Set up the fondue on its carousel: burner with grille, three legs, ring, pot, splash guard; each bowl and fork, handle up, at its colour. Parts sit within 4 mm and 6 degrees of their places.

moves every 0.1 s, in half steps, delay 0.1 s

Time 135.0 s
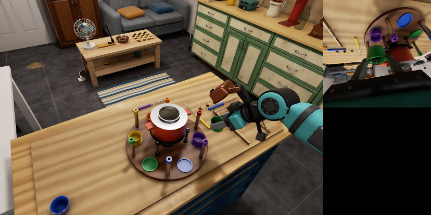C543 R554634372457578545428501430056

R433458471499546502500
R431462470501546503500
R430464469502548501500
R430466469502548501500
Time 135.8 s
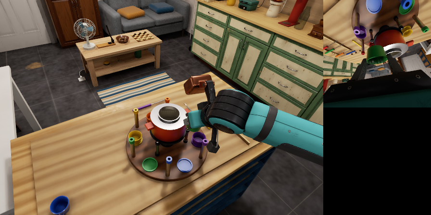C543 R529623362488577562402500481056

R428500465502548501500
R425508465500548500500
R424520467500548500500
R422534466500548500500
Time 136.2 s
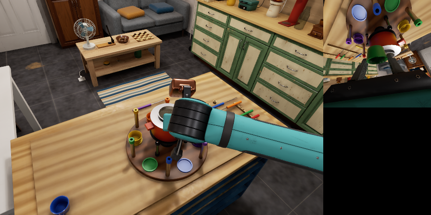C543 R515624356506577564401500510056

R423556469500546500500
R424578474500544500500
R433600482501536498500
R443614492501528498500
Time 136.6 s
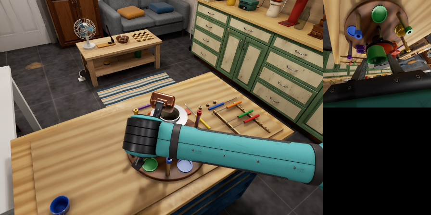C543 R501637352523576560407500536056

R460624500500516500500
R472626506499508502500
R486610507
R495586504
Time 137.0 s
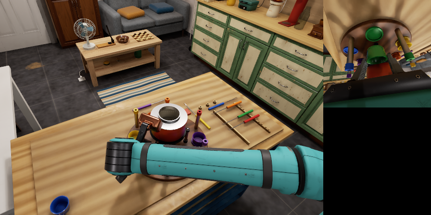C543 R495659352528576558410500543056

R499552502500500500500
R503524499
hold
R503498499
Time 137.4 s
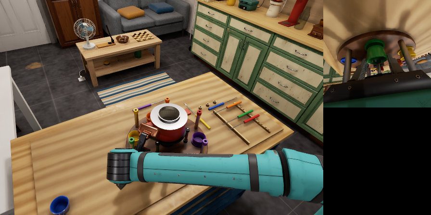C543 R495666352528576558410500543056

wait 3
R503496499
hold
hold
R504496501
hold
hold
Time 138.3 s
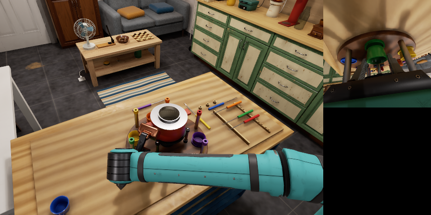C543 R495666352528576558410500543056

hold
hold
R503500499
R503504499
R504508498
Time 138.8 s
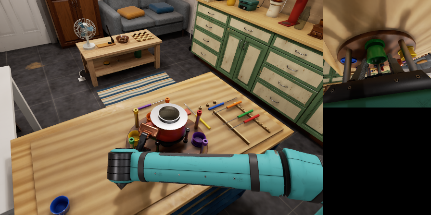C543 R495666353528576558410500543056

R503510499
R503510499
R503510499
R503510499
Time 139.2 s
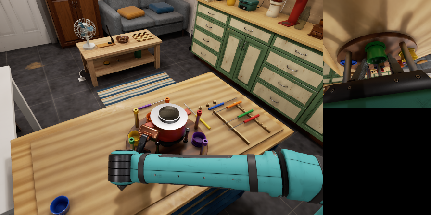C543 R495668352528576558410500543056

R503508499
hold
hold
R503498499
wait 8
R503498499500500500513
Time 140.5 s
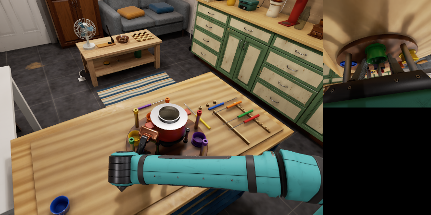C543 R495669352528576558410500543056

hold
hold
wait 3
R500478493
R494460484499500502500
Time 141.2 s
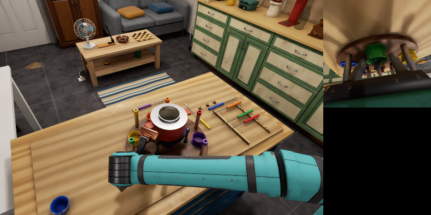C543 R495669352528576558410500543069

R475442472499494502500
R456442462499486502500
R430460454500472500500
R411480449500464500503
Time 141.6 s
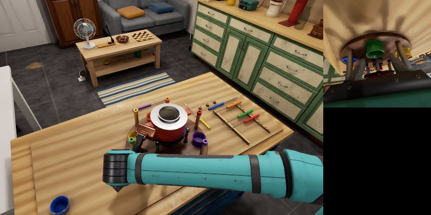C543 R489661347525577559408500539069

R401496447500458500500
R396502447500456500500
R396504447500454500500
R397502445499454502500
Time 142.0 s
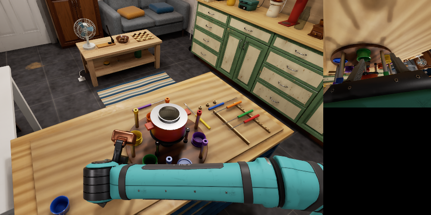C543 R472660339510576564401501515072

R397504445499454502500
R397502445501454503503
R396504444501454503500
R396504444501454503500
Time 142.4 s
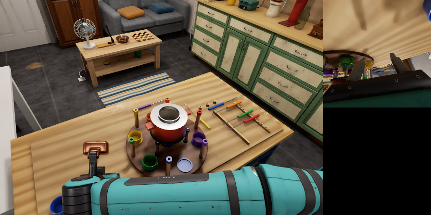C543 R453661329492576564401501487075

R396502444499456502500
R398502443499456502500
R402502446499458502500
R411502449499460502500
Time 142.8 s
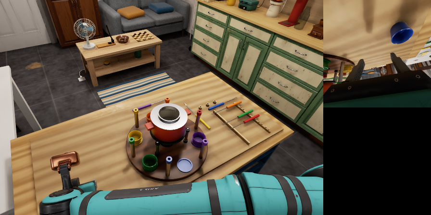C543 R434662319475577559408501461075

R431500460499468502500
R450498470501476503500
R474498485
hold
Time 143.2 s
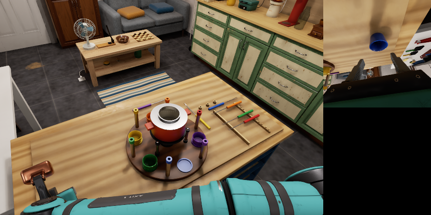C543 R422662313465577554417500445075

hold
hold
hold
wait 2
R503514499
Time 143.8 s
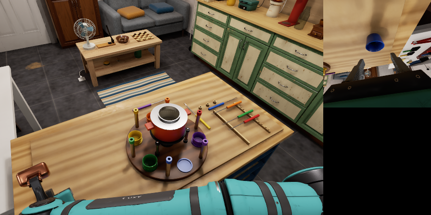C543 R421662312464576554417500444075

R500532500
R500550500
R500552500
R502540501
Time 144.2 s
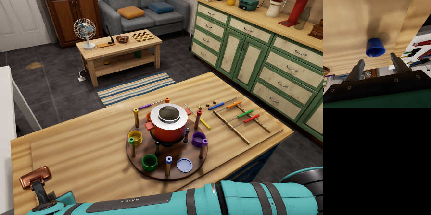C543 R421670313464576554417500444075

R503524499
R503510499
R503502499
hold
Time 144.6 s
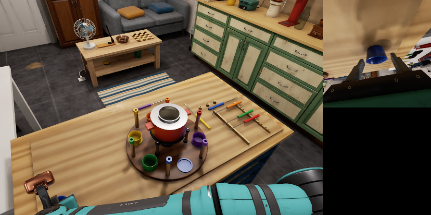C543 R421673313464576554417500444075

hold
hold
R503496499500500500460
R503496499500500500460
R503496499500500500460
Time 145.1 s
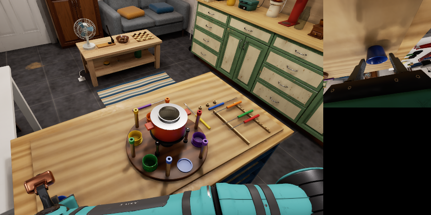C543 R421673313464576554417500444057

R503496499500500500490
R504484501500500500490
R506464502500500500490
R524442506
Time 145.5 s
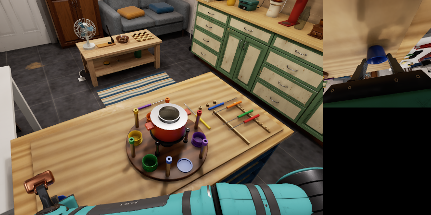C543 R421672313464576554417500444056

R552430515
R582428527
R604432534
R612438537
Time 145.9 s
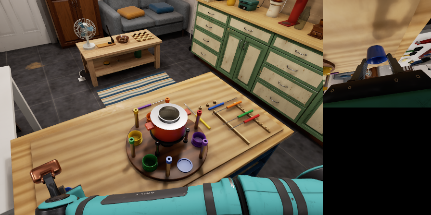C543 R433660317464576553417500444056

R616444538
R615444539
R616444538
R615442539
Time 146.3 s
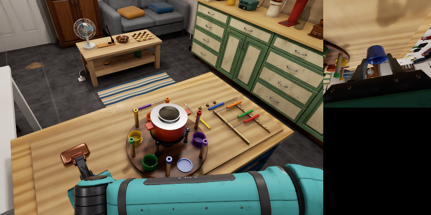C543 R453650323464576553417500444056

R618444539
R617444540
R617444540
R615444539
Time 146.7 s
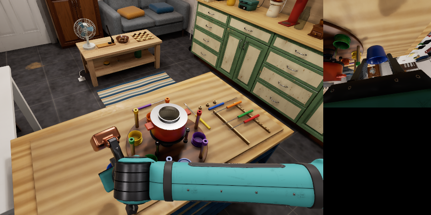C543 R473641330464576553417500444056

R615442539
R615444539
R617444540
R617446543
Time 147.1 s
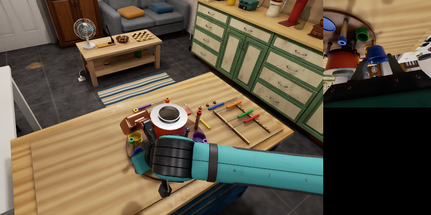C543 R493632337464576553417500444056

R617448543
R614464545
R609490545
R593532541
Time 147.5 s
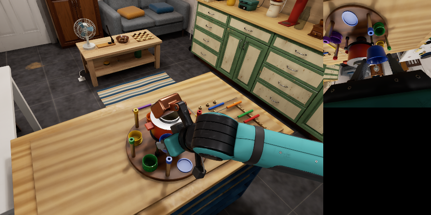C543 R513625345463576553417500444056

R572574533
R550604526
R537620520
R531624515
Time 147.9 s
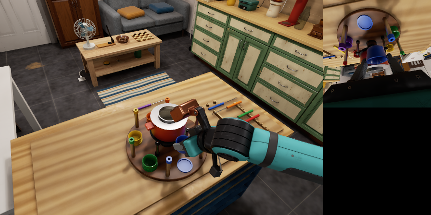C543 R524641350464576553417500444056

R527624513
R522610507
R514588504
R507558500
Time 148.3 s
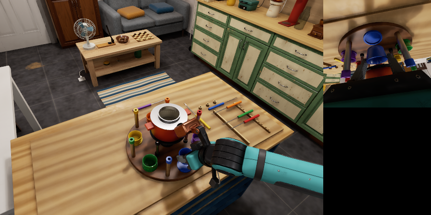C543 R528661352464576554417500444056

R503530499
hold
hold
hold
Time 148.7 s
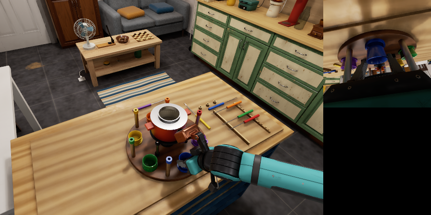C543 R528666352464576553417500444056

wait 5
R499500497
hold
hold
hold
hold
R501502498
R501506498
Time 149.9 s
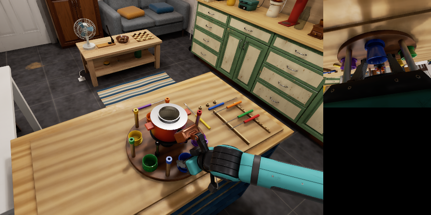C543 R528666352464576553417500444056

R502510497
R502510497
R501510498
R501510498
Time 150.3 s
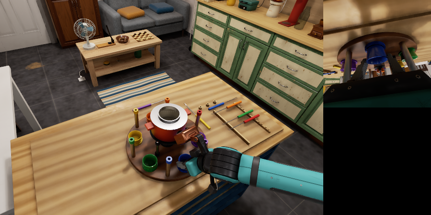C543 R528668352464576553417500444056

R501510498
R501508498
hold
R501500498
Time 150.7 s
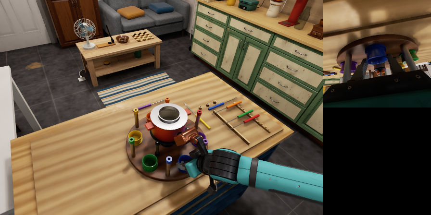C543 R528670352464576554417500444056

hold
hold
R501500498500498500512
hold
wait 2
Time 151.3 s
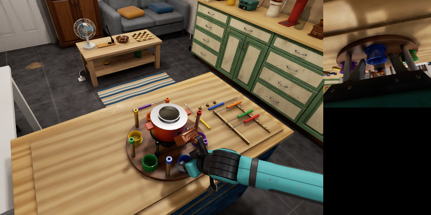C543 R528670352463576553418500443068

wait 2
R505478492
R512456486
R529432478500502500500
R546422477498502499495
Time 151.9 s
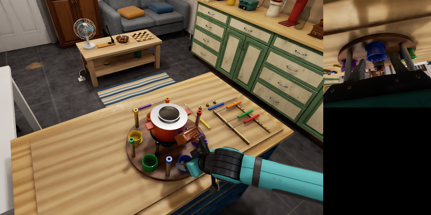C543 R530664350464576553417500443068

R572422485495502497500
R592426498492502495486
R600430522492504495500
R596434546492504495486
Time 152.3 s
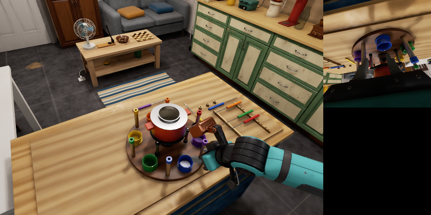C543 R544651349466579550417500445049

R581446570492504495500
R567462584493504493495
R550486599494504494500
R537508612494504494500
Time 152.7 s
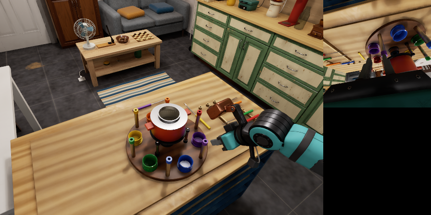C543 R557643362469583547416499446030

R522534620
R511550622496502495500
R503560619498502496500
R499564619498502496500
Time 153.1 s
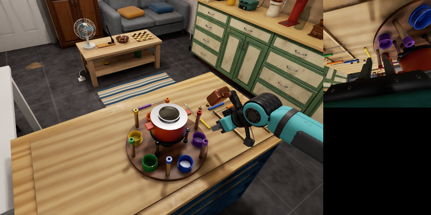C543 R560651383472585545415500447030

R500566614498504496500
R502564611
R501554594497502498500
R500540574
